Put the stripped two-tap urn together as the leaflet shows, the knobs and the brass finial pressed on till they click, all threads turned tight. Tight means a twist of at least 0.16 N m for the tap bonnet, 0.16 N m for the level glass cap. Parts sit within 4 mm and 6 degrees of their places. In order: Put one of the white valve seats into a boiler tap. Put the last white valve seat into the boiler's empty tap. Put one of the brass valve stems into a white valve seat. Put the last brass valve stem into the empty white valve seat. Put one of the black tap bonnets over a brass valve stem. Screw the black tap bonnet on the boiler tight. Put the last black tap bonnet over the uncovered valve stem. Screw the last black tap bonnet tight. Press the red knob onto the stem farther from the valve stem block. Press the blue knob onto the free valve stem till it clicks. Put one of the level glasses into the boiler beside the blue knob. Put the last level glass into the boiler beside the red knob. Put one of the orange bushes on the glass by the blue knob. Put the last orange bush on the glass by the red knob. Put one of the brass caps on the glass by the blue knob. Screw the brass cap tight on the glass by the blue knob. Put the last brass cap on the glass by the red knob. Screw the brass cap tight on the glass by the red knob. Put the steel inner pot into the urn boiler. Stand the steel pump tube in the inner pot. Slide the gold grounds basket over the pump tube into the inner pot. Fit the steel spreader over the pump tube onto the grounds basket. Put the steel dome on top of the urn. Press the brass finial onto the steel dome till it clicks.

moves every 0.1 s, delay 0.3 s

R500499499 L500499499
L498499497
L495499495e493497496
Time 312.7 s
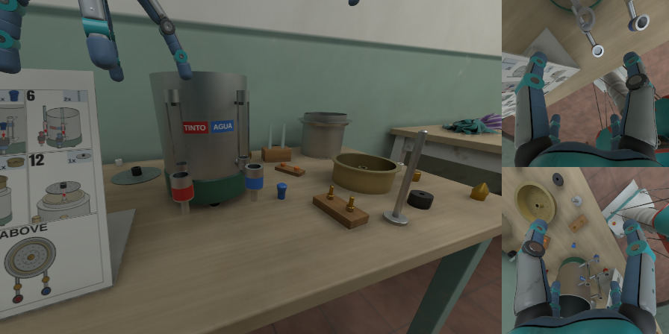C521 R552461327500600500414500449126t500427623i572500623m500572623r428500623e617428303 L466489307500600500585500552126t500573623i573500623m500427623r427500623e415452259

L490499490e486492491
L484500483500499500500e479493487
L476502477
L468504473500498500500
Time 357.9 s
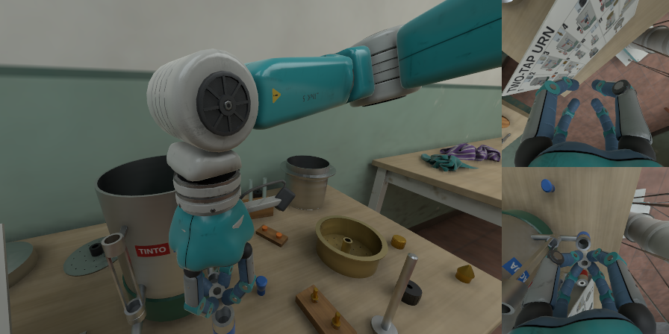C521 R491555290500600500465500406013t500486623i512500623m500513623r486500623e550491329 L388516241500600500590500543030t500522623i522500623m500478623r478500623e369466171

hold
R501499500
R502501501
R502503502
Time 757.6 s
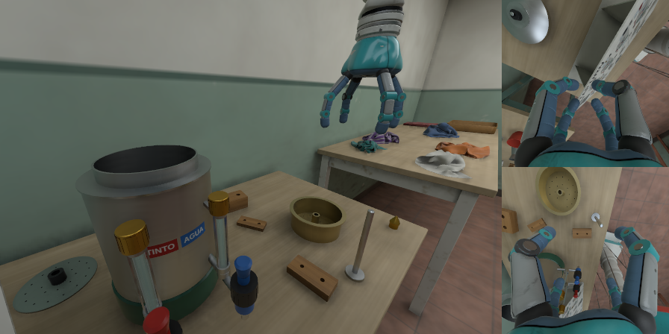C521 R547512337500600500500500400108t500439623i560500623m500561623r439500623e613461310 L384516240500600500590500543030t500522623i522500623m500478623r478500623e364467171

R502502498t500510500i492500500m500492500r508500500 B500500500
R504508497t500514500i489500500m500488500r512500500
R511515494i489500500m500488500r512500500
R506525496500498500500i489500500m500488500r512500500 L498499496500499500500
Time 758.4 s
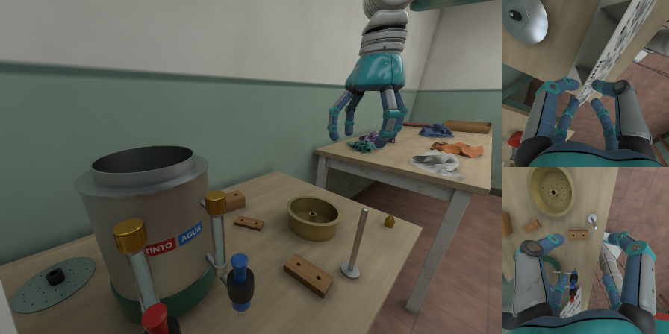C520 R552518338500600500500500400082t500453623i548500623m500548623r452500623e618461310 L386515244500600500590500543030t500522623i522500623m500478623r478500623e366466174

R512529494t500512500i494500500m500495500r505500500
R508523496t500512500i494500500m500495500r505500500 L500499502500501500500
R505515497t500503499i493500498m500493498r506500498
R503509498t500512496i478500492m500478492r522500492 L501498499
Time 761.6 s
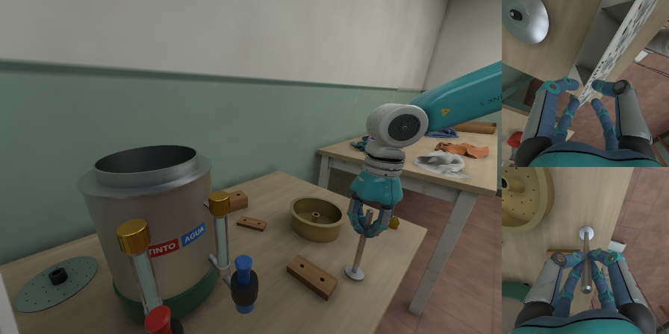C521 R557566331499600500504500400008t500490623i513500624m500511624r491500624e617478309 L385516241500600500590500543030t500522623i522500623m500478623r478500623e364467172

R500494500
R500488499
R496480498
R491471498e498486501
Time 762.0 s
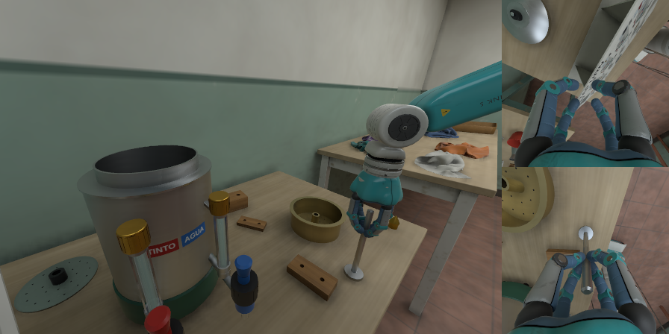C521 R557566331499600500504500400007t500491623i512500623m500510624r492500623e617478309 L385516241500600500590500543030t500522623i522500623m500478623r478500623e364467172

R484462497e494485504
R477456495500499499500m501482490
R471451494t500513493i482500489m501480488r516500490
R467449494t500514492i480500488m501478487r518500488
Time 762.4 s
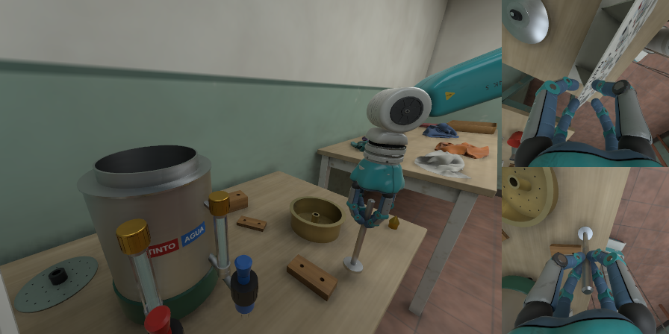C521 R555558330499600500504500400007t500491623i512500623m500510624r492500623e617474308 L385516241500600500590500543030t500522623i522500623m500478623r478500623e364467172

R464449495t500515491i479500487m501478486r519500487
R462451495499499500500m501478486
R459451496m501478486
R458453496500499500500
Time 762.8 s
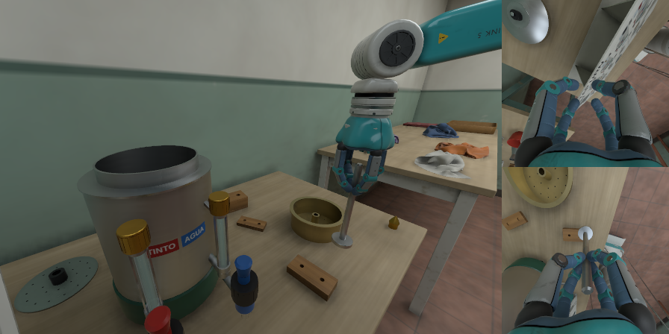C521 R543537328500600501505501400006t500491623i511500623m500510624r492500623e612470313 L385516241500600500590500543030t500522623i522500623m500478623r478500623e364467172

R456455497
R455457497500499500500
R453460497e447482515
R451462498500499500500e448473509
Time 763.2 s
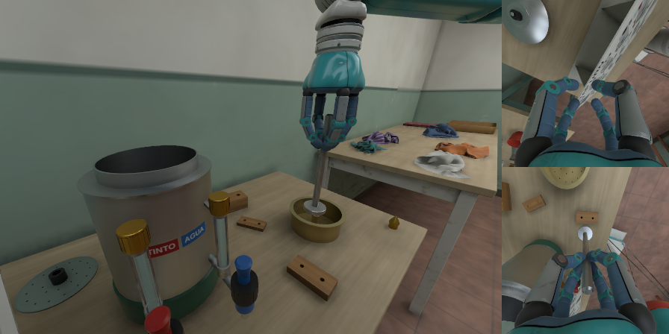C521 R525516326500600500506500400006t500491623i512500623m500510624r492500623e597469323 L385516241500600500590500543030t500522623i522500623m500478623r478500623e364467172

R449464499500499500500m501478486r518500488e447468503
R447467499m501478486e447469498
R446471500t500512493i482499489m501480488r516499490e446470493
R445475501500499500500t500511494i484499491m502482490r514499492e445477489
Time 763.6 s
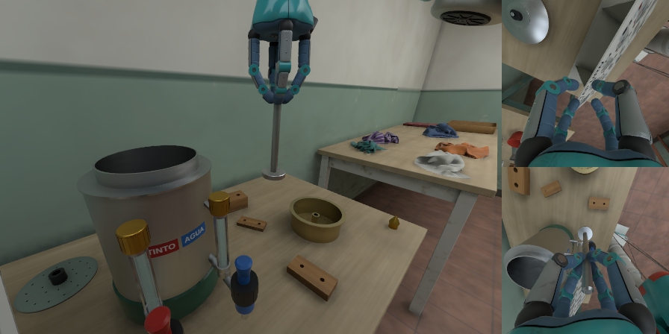C521 R501497326500600500508500400006t500491623i512500623m500510624r492500623e568458330 L385516241500600500590500543030t500522623i522500623m500478623r478500623e364467172

R445480502m502482490
R446487502t500513493i482499489m502480488r516499490
R452494503501500501500t501514492i480499488m502478487r518499489
R460502503i479499487m502478485r519499487
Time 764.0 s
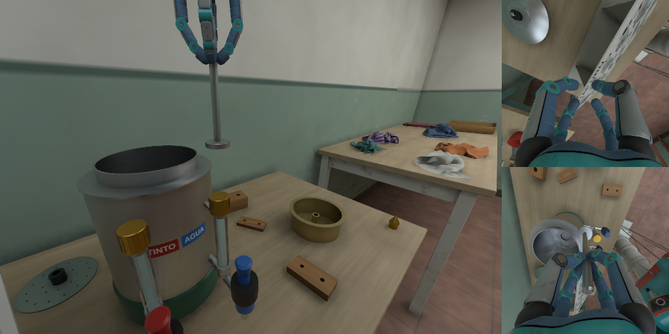C521 R480486326501600499509499400006t500491623i512500623m500510624r492500623e549449327 L385516241500600500590500543030t500522623i522500623m500478623r478500623e364467172

R471509503m502478485
R480516502i479499487m502478486r519499488
R490524501i479499487m502478486r518499488
R497532500i479499487m502478486r518499488
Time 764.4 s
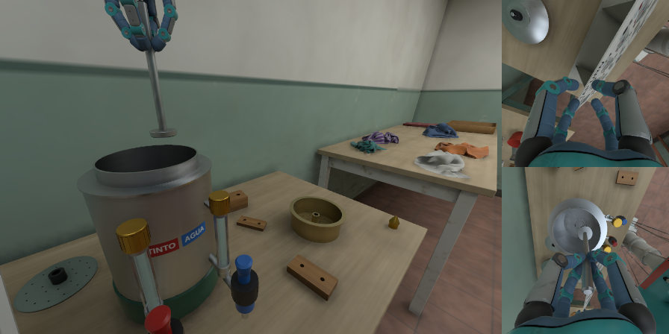C521 R458483328501600499509499400006t500491623i511500623m500510624r492500623e527447320 L385516241500600500590500543030t500522623i522500623m500478623r478500623e364467172

R501541500i479499487m502478486r518499488
R501546499i479499487m502478486r518499488
R501545499t501511494i484499491m502484491r513499492
R501540499t501511494i484499491m502484491r513499492
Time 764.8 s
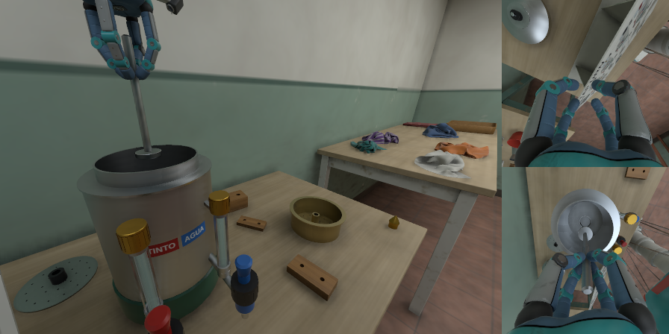C521 R452494328501600500509500400006t500491623i511500623m500510624r492500623e523453319 L385516241500600500590500543030t500522623i522500623m500478623r478500623e364467172

R501533499t501511494i484499491m502484491r513499492
R500524499t501511494i484499491m502483490r513499492
R500516499t501511494i484499491m502483491r513499492
R501508499t501511494i484499491m502483491r513499492
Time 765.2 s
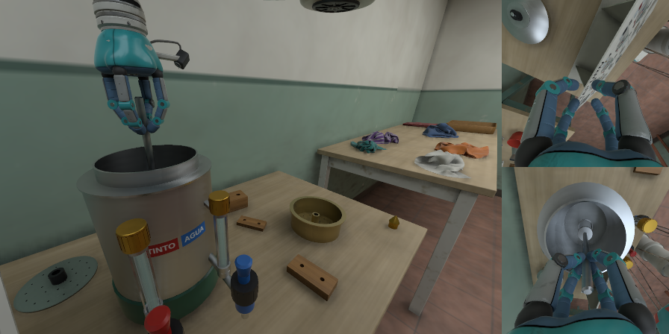C521 R453515328501600500509500400006t500491623i512500623m500510624r492500623e524463323 L385516241500600500590500543030t500522623i522500623m500478623r478500623e364467172

R501503499t501511494i484499491m502483491r513499493
Rt501511494i484499491m502483490r513499492
Rt501511494i484499491m502483490r513499492
Rt501511494i484499491m502483490r513499492
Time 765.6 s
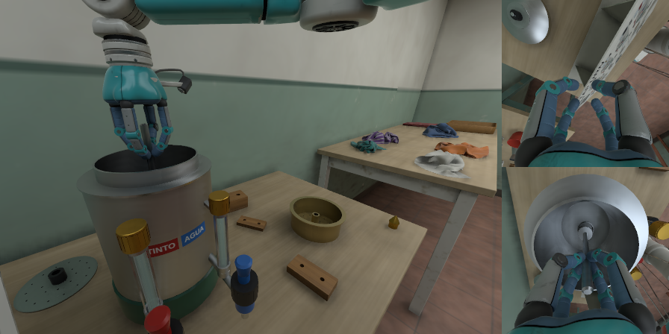C521 R453523328501600500509500400006t500491623i511500623m500510624r492500623e524468323 L385516241500600500590500543030t500522623i522500623m500478623r478500623e364467172

Rt501511494i484499491m502483490r513499492
Rt501511494i484499491m502483491r513499493
Rt501511494i484499491m503483491r513499493
Rt501511494i484499491m503483491r513499493
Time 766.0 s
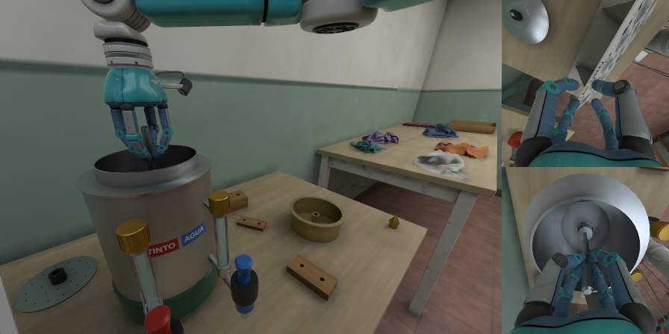C521 R453523328500600500509500400006t500491623i511500623m500510624r492500623e524468323 L385516241500600500590500543030t500522623i522500623m500478623r478500623e364467172

Rt501511494i484499491m503483490r513499492
R501500499t501511494i484499491m503483490r513499492
R501503499t501511494i484499491m503483490r513499492
R502504500t501511494i484499491m503483490r513499493
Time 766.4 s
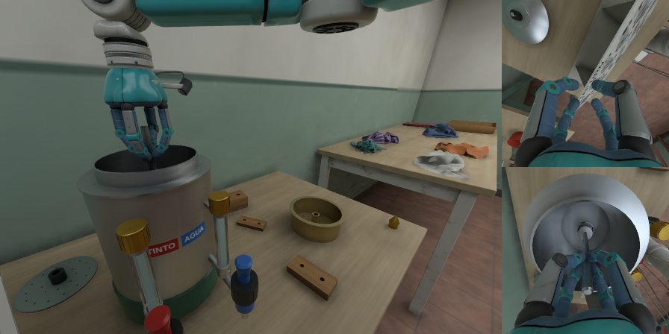C521 R453523328500600500509500400006t500491623i511500623m500510624r491500623e524468323 L385516241500600500590500543030t500522623i522500623m500478623r478500623e364467172

R502504500t501511494i484499491m503483490r513499493
R501504500t501511494i484499491m503483490r513499493
R501504499t501511494i484499491m503483490r513499492
R501504499t501511494i484499491m503483490r513499492
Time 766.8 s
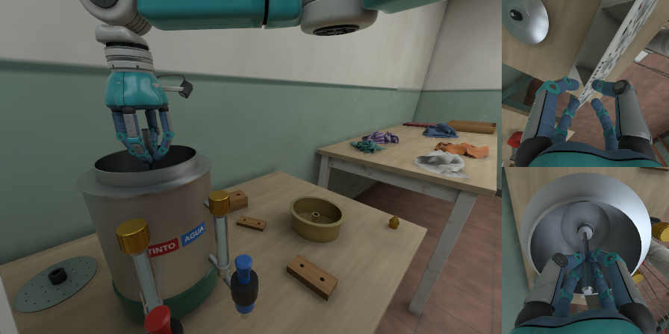C521 R453525328500600500509500400006t500491623i511500623m500510624r492500623e525469324 L385516241500600500590500543030t500522623i522500623m500478623r478500623e364467172

R501504499t501511494i484499491m503483491r513499493
R500503499t501511494i484499491m503483490r513499493
R500502499t501511494i484499491m503483490r513499493
R500502499t501511494i484499491m503483490r513499493
